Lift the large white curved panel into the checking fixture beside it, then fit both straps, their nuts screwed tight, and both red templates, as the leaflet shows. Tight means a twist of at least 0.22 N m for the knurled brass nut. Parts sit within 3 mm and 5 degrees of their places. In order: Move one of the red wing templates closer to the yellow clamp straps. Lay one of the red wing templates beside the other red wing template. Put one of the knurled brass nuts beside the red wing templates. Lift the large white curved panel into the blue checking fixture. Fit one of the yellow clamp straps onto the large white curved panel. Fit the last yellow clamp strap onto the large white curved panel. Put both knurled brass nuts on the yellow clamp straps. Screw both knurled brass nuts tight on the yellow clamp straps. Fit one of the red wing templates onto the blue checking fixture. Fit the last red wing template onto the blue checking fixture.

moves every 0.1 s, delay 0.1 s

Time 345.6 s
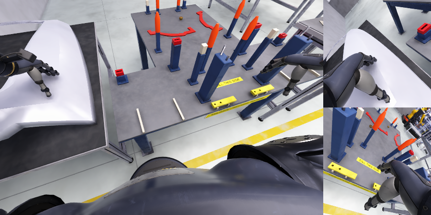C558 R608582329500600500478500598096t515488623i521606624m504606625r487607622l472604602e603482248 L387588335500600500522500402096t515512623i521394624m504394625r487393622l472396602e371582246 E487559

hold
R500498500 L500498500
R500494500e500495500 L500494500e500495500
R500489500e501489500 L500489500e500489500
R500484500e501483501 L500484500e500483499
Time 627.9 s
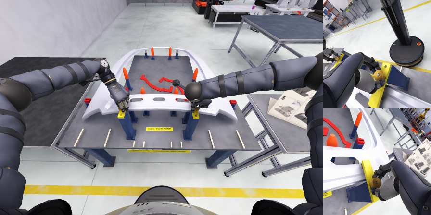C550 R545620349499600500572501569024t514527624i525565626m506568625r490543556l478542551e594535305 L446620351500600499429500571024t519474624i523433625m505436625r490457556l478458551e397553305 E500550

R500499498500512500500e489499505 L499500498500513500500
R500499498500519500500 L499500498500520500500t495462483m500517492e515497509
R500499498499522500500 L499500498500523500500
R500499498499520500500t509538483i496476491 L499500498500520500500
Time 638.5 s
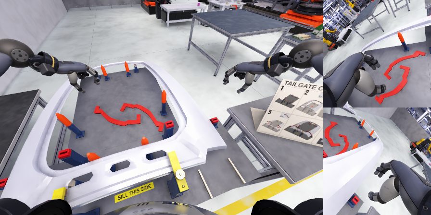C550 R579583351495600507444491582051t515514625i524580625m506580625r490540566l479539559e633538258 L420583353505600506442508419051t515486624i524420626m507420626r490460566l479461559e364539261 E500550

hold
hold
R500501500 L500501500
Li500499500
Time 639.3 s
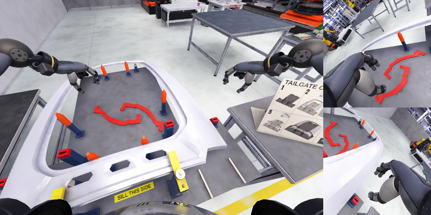C550 R579583351495600507444491582051t515514625i524580625m506580625r490540566l479539559e633538258 L419583353505600506442508419055t515493625i522411627m505434618r490460566l479461559e364539261 E500550

Li494487497m501515467
Lm501503480
Lm501500490
hold
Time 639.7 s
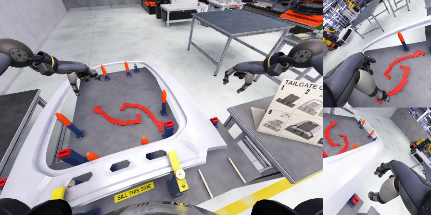C550 R579583351495600507444491582051t515514625i524580625m506580625r490540566l479539559e633538258 L419583353505600506442508419070t515511623i515396624m506456578r490460566l479461559e364539261 E500550

hold
hold
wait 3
L498523505499498500500t500497501i500502500
L495546510499496501500t500492501i500504501
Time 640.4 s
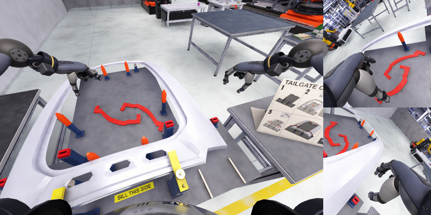C550 R579583351495600507444491582051t515514625i524580625m506580625r490540566l479539559e633538258 L419584353505600507442508419071t515512623i515396624m507456575r490460566l479461559e364540262 E500550

L494556513498495501500t500493501i500505501
L494556513499494500500t500490502i500505501m500500499r500500499e505506515
L494555512499494500500t500497500i500497499m499500500r500501500
L494554511499495501500t500496500i500500498r500500501
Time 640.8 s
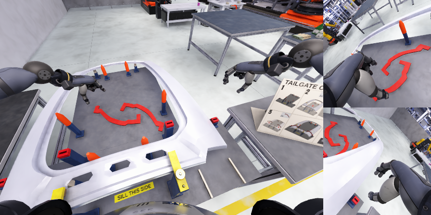C550 R579583351495600507444491582051t515514625i524580625m506580625r490540566l479539559e633538258 L417608358504600504449505414055t515502625i515408627m507456574r490460566l479461559e367543268 E500550

L494555511499495501500i499502498r500500501
L494555512499495501500t500496499i500504498
L494554512499495501500t500496499i500507491m501500500
L494554512499494501500t500495497i500506491
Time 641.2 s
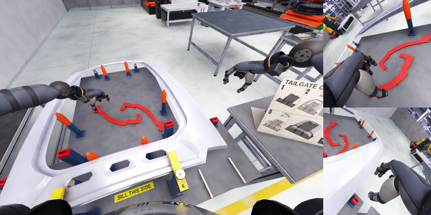C550 R579583351495600507444491582051t515514625i524580625m506580625r490540566l479539559e633538258 L414632363503600501455502411050t515498624i515410625m506456574r490460566l479461559e371550279 E500550

L494554512499494501500t500494493i500504492
L494554512499495501500t500493490i500503492
L494553512500495501500t501490485i500504492
L495551510500495501500t500496491i501504492
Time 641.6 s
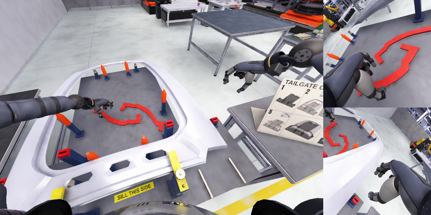C550 R579583351495600507444491582051t515514625i524580625m506580625r490540566l479539559e633538258 L412655368501600499462500407037t515489616i515418613m507456574r490460566l479461559e379562288 E500550

L497545507t501496493i501504496
L498537503t500496499i501506498m500500499r500500499
L498521501t500498499i500501500m499500500
L499507501
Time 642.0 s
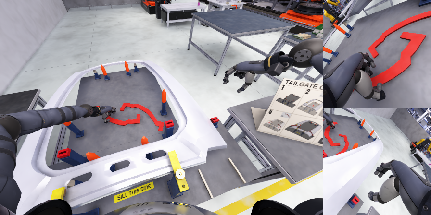C550 R579583351495600507444491582051t515514625i524580625m506580625r490540566l479539559e633538258 L411673370501600499465499406028t516483607i516424607m507456574r490460566l479461559e385575290 E500550

Lt500501499
L500500500500500501500
hold
hold
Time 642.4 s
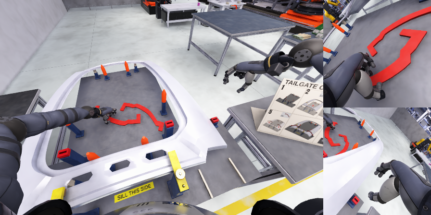C550 R579583351495600507444491582051t515514625i524580625m506580625r490540566l479539559e633538258 L411674371500600499465499406029t516483607i516423608m506456574r490460566l479461559e385574291 E500550

L500499500m501500500
hold
L499505501
L499515502501500500500
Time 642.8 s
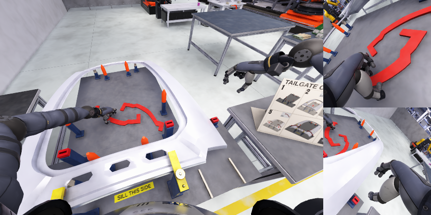C550 R579583351495600507444491582051t515514625i524580625m506580625r490540566l479539559e633538258 L411674371500600499465499406029t516483607i516423608m506456574r490460566l479461559e386575291 E500550

L499521502
L499519501
L499515501
L500512500
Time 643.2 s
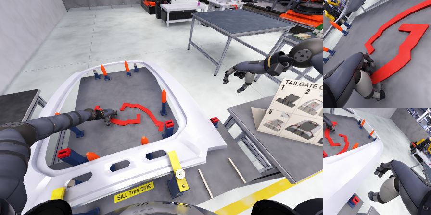C550 R579583351495600507444491582051t515514625i524580625m506580625r490540566l479539559e633538258 L410682372500600500465500406029t516483607i516423608m507456574r490460566l479461559e389584290 E500550

L500509500
hold
hold
Lt501495500i501505501
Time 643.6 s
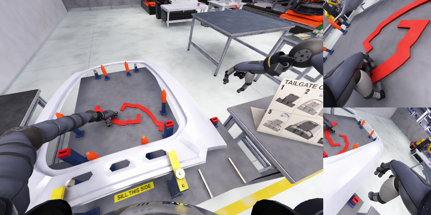C550 R579583351495600507444491582051t515514625i524580625m506580625r490540566l479539559e633538259 L410684372500600500465500406029t516483607i516423607m507456574r490460566l479461559e390586290 E500550

hold
R500500500 L501503499
R500500500 L500503498t500497500i500505500
Lt500502500i500505500
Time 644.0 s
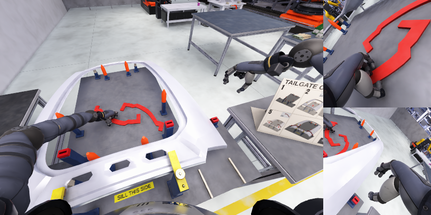C550 R579583351495600507444491582051t515514625i524580625m506580625r490540566l479539559e633538258 L410684372500600500465500406023t516479606i517427607m507456574r490460566l479461559e390586289 E500550

Li500505500
L500503499t500499500i500502500
Lt501489497i502509496m500500497r500499498l500499498
Lt502481494i503516492r500500497l500500497
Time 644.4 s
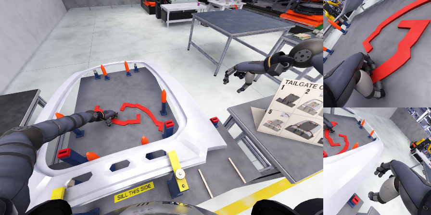C550 R579583351495600507444491582051t515514625i524580625m506580625r490540566l479539559e633538258 L410684372500600500465500406021t516480606i517431607m507456574r490460566l479461559e390586289 E500550

Lt502480494i504518491m500500497r500500497l501500497
L500500499t502479493i504521490m500500497r500500497l501499498
L501497499m500500497r500500497l501499498
L501494499t501479492m500500497r500500497l500500498
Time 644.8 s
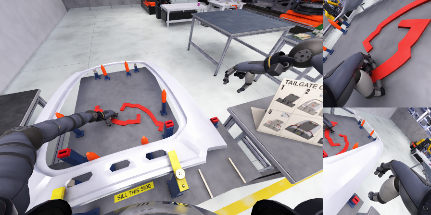C550 R579583351495600507444491582051t515514625i524580625m506580625r490540566l479539559e633538258 L410684372500600500466500406019t518478607i523432607m507456570r490460562l479460556e390585290 E500550

L500490500m500500497r500500497l500500498
L500486501e495486502
L500485500t505479491i495521487m500500497r500499497l500499498e494483503
L500486500
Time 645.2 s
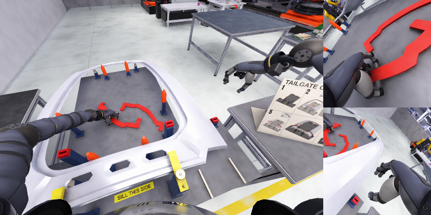C550 R579583351495600507444491582051t515514625i524580625m506580625r490540566l479539559e633538258 L410681372500600500465500406018t515477607i526432609m507456567r490460559l479460553e388581290 E500550

Lm500500497
R500499500 Lt505479491m500499498r499499499l500499499
hold
hold
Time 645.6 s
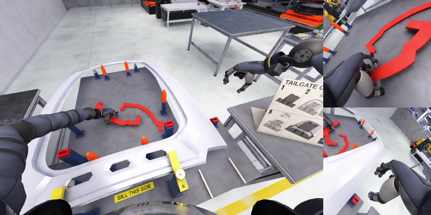C550 R579583351495600507444491582051t515514625i524580625m506580625r490540566l479539559e633538258 L410678372500600500465500406018t517477607i525432609m507456563r490459557l478459552e387579291 E500550

Lr500498499
hold
L501498500501500499500t505479490
hold
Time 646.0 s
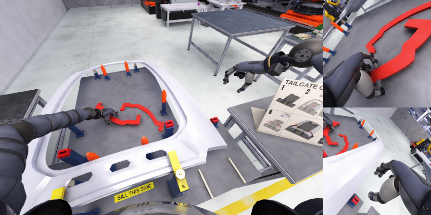C550 R579583351495600507444491582051t515514625i524580625m506580625r490540566l479539559e633538258 L410678372500600500465500406019t517477607i525432609m507455563r490457556l478459551e387579290 E500550

hold
R488500504499511506500m500499500 L501486500
R476500508497522512500t500501500 L502474500
R473499508497524514500t500506500i500497500m500497500 L506470501501497499500
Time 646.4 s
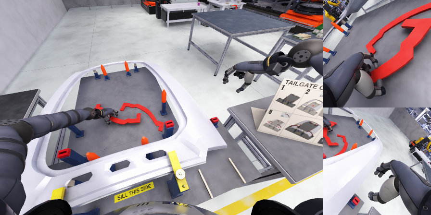C550 R575583353490599507454489588051t515514625i524580625m506580625r490540566l479539559e632537260 L411674372501600500465501406019t519477607i525432609m507455563r490457556l478459551e385574291 E500550

R475499508497523513500t500503500 L511473498500495498500t504479491i497522486e497466509
R479500507496520511500t500505499m500497499 L515475498500493497500e495479502
R483500505496515509500t500499500m500499500 L518480499500491496500e491498491
R485499504497513508500 L518483499501490496500i502521488
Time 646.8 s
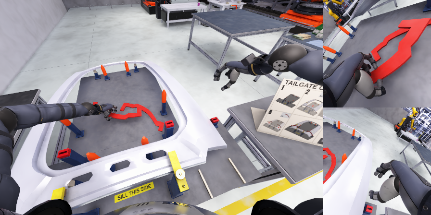C550 R565583356474596507486489598043t516519624i524577625m506577625r490540566l479539559e629534265 L416664371503600501473501404019t522477608i518432608m507455563r490457556l478459551e383566291 E500550

R486499504497513507500t499499500i500499500 L517482500502490496500
R482499505495516509500m500499500e490490515 L522478500501488495500
R477500508492520512500 L531472500501484494500
R473500510490523514500t500503500i500499500m500498500 L537467500501481493500t501479491i500521487
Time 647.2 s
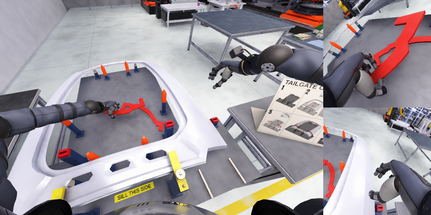C550 R557582359463593508510496599044t515518624i524576625m506577625r490540566l479539559e626530272 L426655372510599503491504401019t521477607i522432609m507455563r490457556l478459551e380569287 E500550

R472500510489524515500t501508499i500496499m500496499r500500499l500501499 L537465500501480492500
R472500509488523515500t500504500i500498500m500498500r500500501l500501500 L538466499500480491500e508499510
R472500509486523514500t501511498i500494499m500494498r500500498l500501499 L539467499499481491500
R472500509485522514500t500500501i500500501m500499500r500500501l501500501e476490525 L539466500498481491500
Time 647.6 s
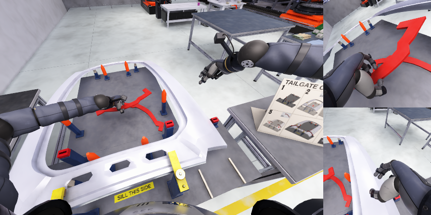C550 R544582363446584508542518589035t515523624i524573625m506574625r490540566l478539559e617527284 L442641371520598508521503402019t522477607i519432609m507455563r490457556l478459551e383569290 E500550

R471500510485521515500t500498501 L538467499497481491500
R471500510484520515500i500501500m500501501 L538467499497481491500
R472500509483519514500t500498500i500498500 L538467499497482491500
R472500509482518514500m500498501 L539467500497482491500e527495523
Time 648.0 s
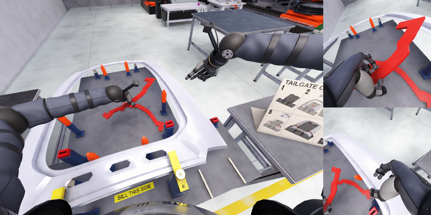C550 R531582368431572509559548565035t515523625i524572625m506572625r490540566l479539559e606525294 L459627371531594511548494413019t522477607i519432609m507455563r490457556l478459551e392569298 E500550

R471500509481517515500t500501500i500499500m500500501 L538467500496482491500e529493523
R471501509480516515500t500503500i500499500m500499500 L538467499495482490500e531493522
R472501510479516515500t500510498i500496499m500497498r500500498l500500499 L538467499495482490500e533492521
R479500507485511511500t500504499i500498500m500497499r500500499l500499500 L538467499495483490500e535491520
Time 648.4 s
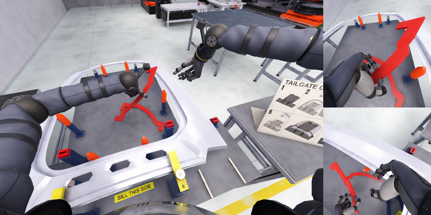C550 R517582372419558509558576530031t515525624i524571625m506571625r490540566l479539560e596529303 L476613371541590515569480430019t522477607i519432609m507455563r490457556l478459551e405566308 E500550

R491499502494505505500t500498500m500499500r500500501 L538467499494484490500e536491518
R499499499499501501500r500500501l500500501 L538467499493484490500e536490516
Ri500501500 L538466499494483490500
L528475499496488493500t499479491i502522486
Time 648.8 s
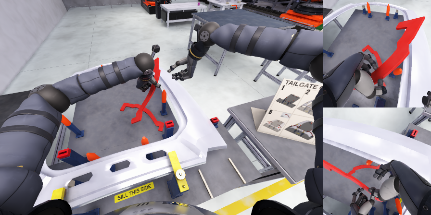C550 R513582374416553509554583518029t515525624i524569625m506569625r490540566l479539560e594530304 L493598371550585518580463452019t522477607i519432609m507455563r490457556l478459551e421562315 E500550

L512489499498495497500
hold
hold
hold
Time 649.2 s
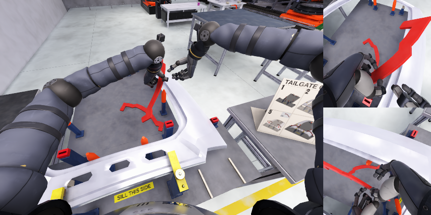C550 R513582374416553509554582518030t515525624i524570625m506569625r490540566l479539560e594530304 L499594371553583519581458460019t520477607i521431609m507455563r490457556l478459551e424561316 E500550

L501498499
hold
R502499499
hold
